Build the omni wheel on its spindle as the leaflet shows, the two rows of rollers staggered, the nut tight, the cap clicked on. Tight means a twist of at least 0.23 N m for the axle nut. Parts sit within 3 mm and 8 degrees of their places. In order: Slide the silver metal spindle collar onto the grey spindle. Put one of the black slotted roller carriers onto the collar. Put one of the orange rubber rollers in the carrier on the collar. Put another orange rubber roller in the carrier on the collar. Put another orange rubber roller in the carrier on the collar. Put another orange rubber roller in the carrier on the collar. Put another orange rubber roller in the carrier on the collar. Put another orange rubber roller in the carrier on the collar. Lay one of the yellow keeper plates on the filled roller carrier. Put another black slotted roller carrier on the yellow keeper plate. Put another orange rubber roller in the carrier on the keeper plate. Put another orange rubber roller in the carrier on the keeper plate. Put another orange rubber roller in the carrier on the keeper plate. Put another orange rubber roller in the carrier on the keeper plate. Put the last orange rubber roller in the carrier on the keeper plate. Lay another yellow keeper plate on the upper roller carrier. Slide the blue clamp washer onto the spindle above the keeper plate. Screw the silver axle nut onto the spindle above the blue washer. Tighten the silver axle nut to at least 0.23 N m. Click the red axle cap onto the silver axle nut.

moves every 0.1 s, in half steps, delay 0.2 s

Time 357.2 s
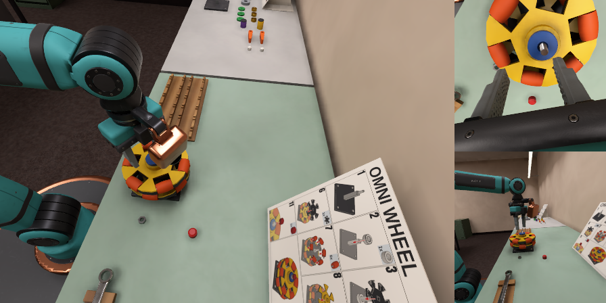C553 R457610328500600501566499575054

R491498467498550499500
R491500467498550499500
R491502467498550499500
R490504469500550500500
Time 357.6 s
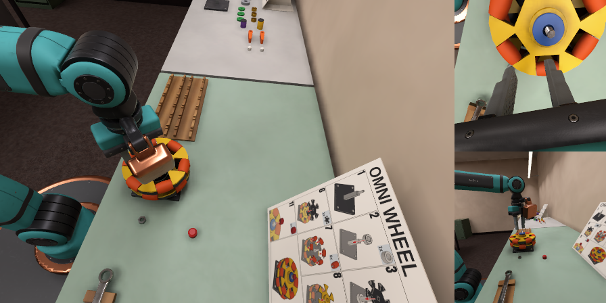C553 R455610323500600500585500553034

R492506470500550500500
R492510470500550500500
R492512470500550500500
R490514469499550502500
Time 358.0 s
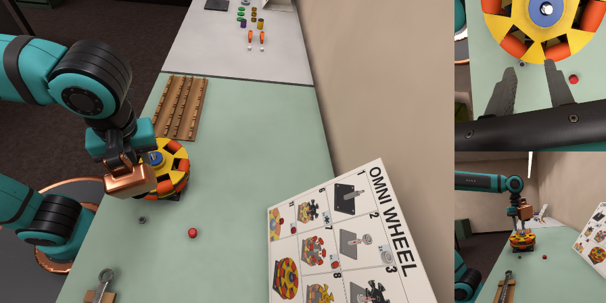C553 R454610318500600500596500528034

R490518469499550502500
R491524467500550500500
R493530468500550500500
R493538468498550499500
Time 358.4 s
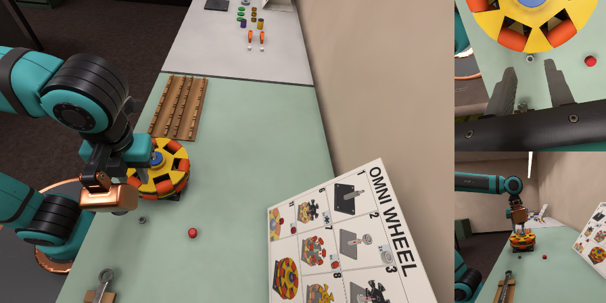C553 R453613313500600500600500500034

R492552470498550499500
R490570469498550499500
R491586471500546500500
R493598478500536500500
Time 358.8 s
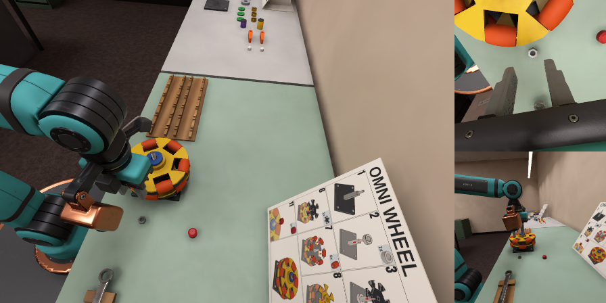C553 R452619308500600500596500472034

R496592485500524500500
R496574492
R496548495
hold
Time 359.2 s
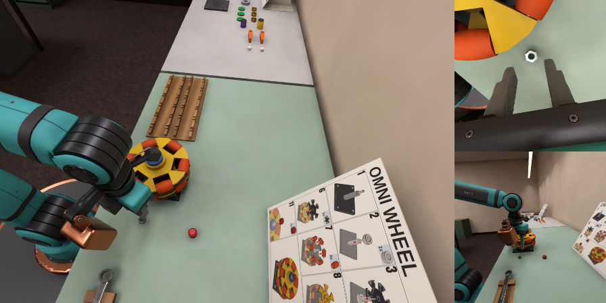C553 R451634304500600500588500452034

R498510499500502500500
hold
hold
hold
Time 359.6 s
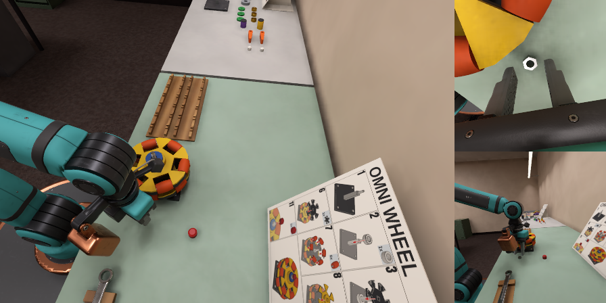C553 R451640303500600500586500450034

hold
R499508502
R499520502
R499528502
R498528499498498499500
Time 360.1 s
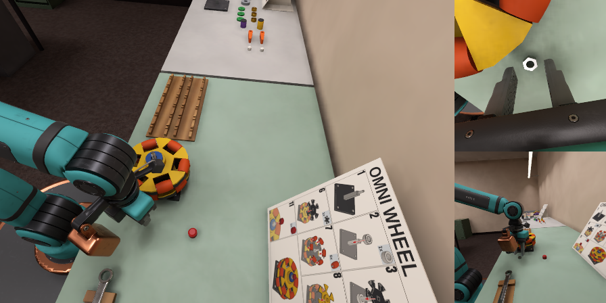C553 R451640303500600500586500449034

R498518499
hold
R499502502500500500500
hold
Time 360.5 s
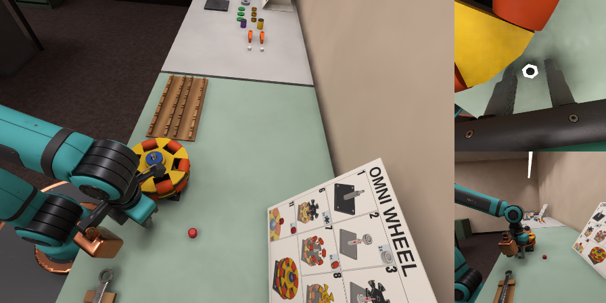C553 R451645303500600500586500450034

R499498502500500500466
R498498499
hold
hold
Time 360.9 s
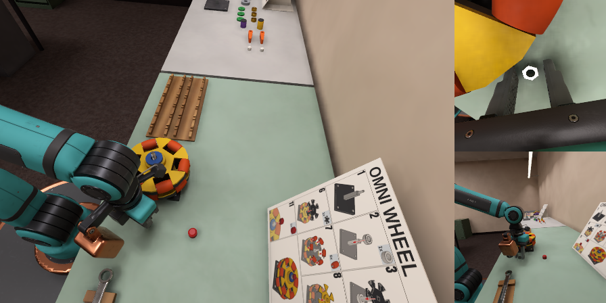C553 R451645304500600500587500450021

R497488500
R497472500
R499446502500494500500
R500420503500486500500
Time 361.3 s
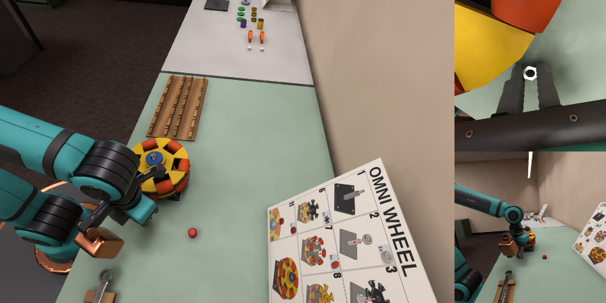C553 R451645303500600500587500450016

R501406506500474500500
R499408509500462500500
R498422510500454500500
R499438512500450500500
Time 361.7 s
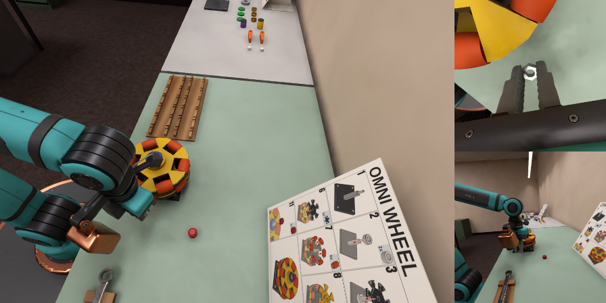C553 R451635304500600500590500456016

R502450511502450501500
R502460511502450501500
R500466510500450500500
R500470510500448500500
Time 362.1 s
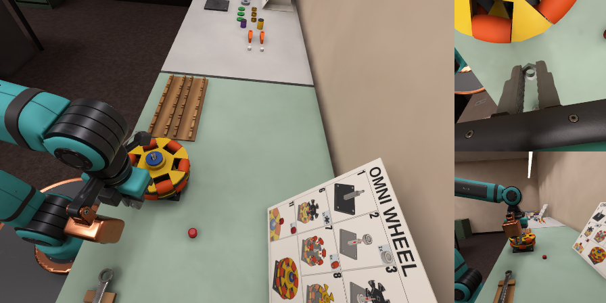C553 R451624305500600500598500480016

R500474510500448500500
R500476510500448500500
R502480511500450500500
R502482511501450498500
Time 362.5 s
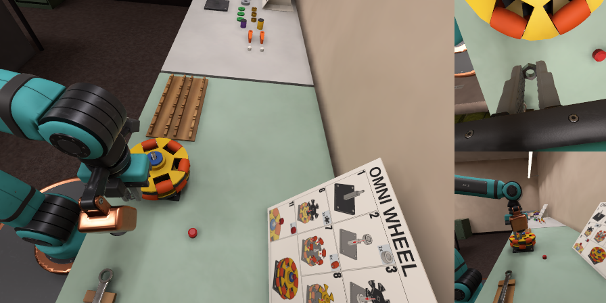C553 R452619307500600500600500505016

R499484512501450498500
R499484512500450500500
R499486512500450500500
R500486510500448500500
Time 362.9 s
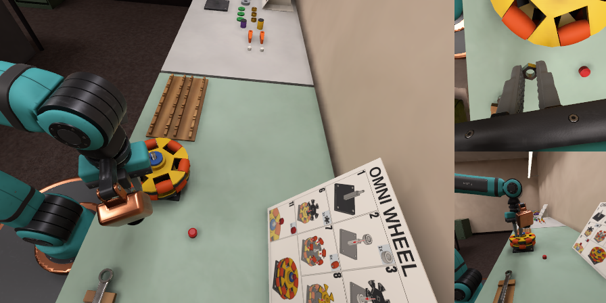C553 R452616309500600500593500536016

R500488510500448500500
R500490510500448500500
R502490511500450500500
R502492511500450500500
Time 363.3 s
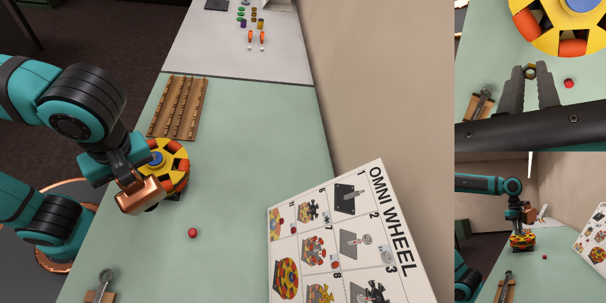C553 R453614311500600500579500561016

R502492511500450500500
R500494510501450498500
R500494510501448498500
R500494510500448500500
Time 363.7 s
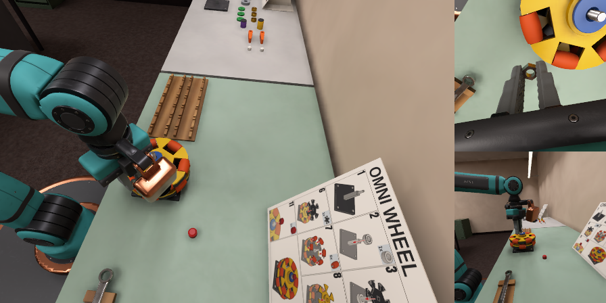C553 R453613312500600499559500581016

R500494510500448500500
R500494510500450500500
R500496510502450501500
R499496512502450501500
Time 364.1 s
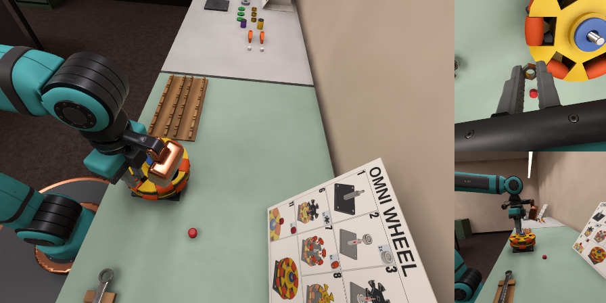C553 R453612314500600500533500594016

R501496513500450500500
R501496513500448500500
R500496510500448500500
R500498510500448500500
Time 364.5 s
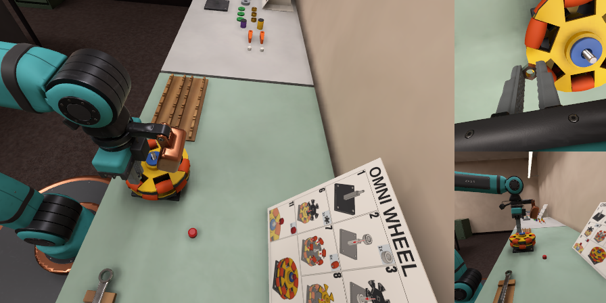C553 R454612316500600500505500600016

R500498510501450498500
R500498510501450498500
R500496510500450500500
R500496510500450500500
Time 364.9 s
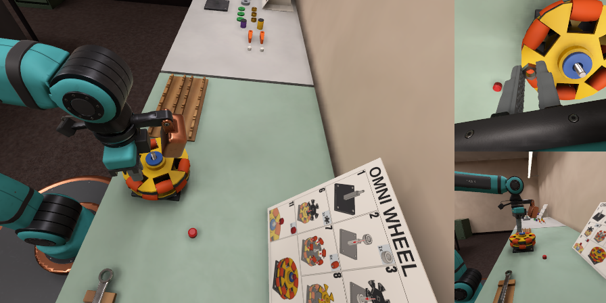C553 R454612317500600500476500597016

R502496511500448500500
R499498512500448500500
R499498512500448500500
R499498512500450500500
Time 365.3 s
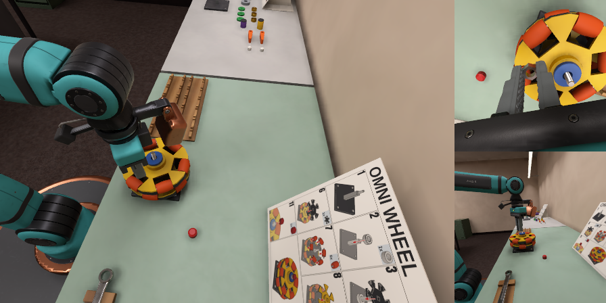C553 R455611319500600500450500587016

R500498510502450501500
R502496511502450501500
R502496511500450500500
R500496510500450500500
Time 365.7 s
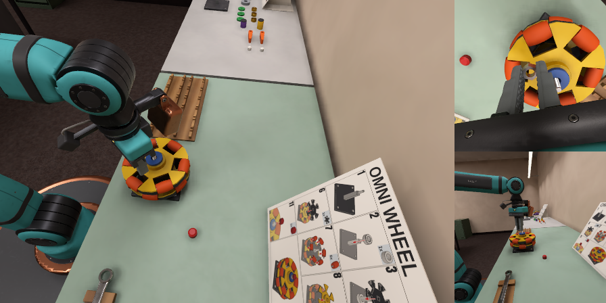C553 R455611321500600500428500569016

R500498510500448500500
R500498510500448500500
R500498510500448500500
R500498510500450500500
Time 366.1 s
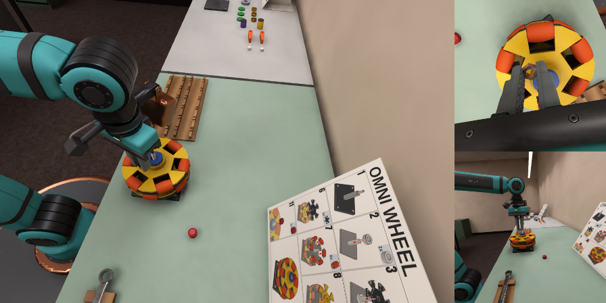C553 R455611323500600500411500546016

R499498509500458500500
hold
hold
R499498502500496500500
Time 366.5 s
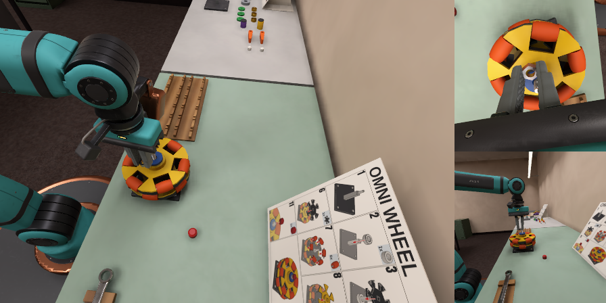C553 R456611324500600500402500520016

hold
hold
R498498503500484500500
R498496506500468500500
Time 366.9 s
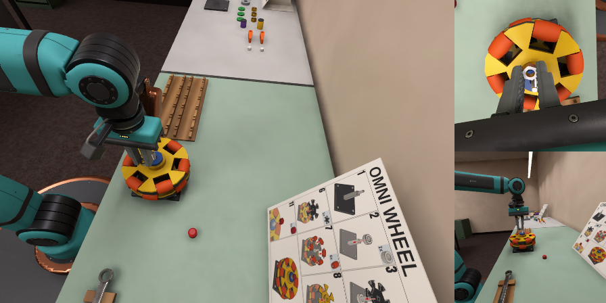C553 R456611325500600500401500514016

R500496510500454500500
R500496510500450500500
R500498510500450500500
R500498510500450500500
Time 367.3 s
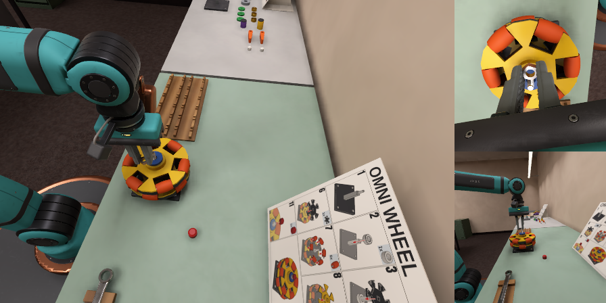C553 R456611326500600500400500497016

R500498510500450500500
R502498511500448500500
R502498511502448501500
R499496512502448501500
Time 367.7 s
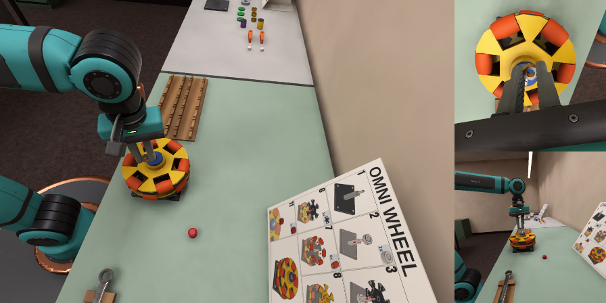C553 R456611327500600499404500473016

R500496510500450500500
R500496510500450500500
R500498510500450500500
R499498512500450500500
